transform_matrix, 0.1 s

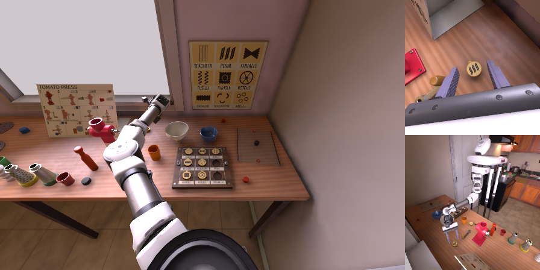R 933 335 65, 24 59 -77, 92 -38 -1, 56. Base. Head 0 43. Camera 254 0 606, 73 0 -68, 0 -100 0
matrix: 0.300 0.924 0.238 0.933 0.707 -0.383 0.594 0.335 0.640 -0.010 -0.768 0.065; gripper: 0.056
base: 0.000 0.000 0.000
head: 0.001 0.750

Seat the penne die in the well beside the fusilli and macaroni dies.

matrix: 0.269 0.939 0.212 0.936 0.714 -0.342 0.611 0.345 0.646 -0.013 -0.763 0.050
head: -0.001 0.749
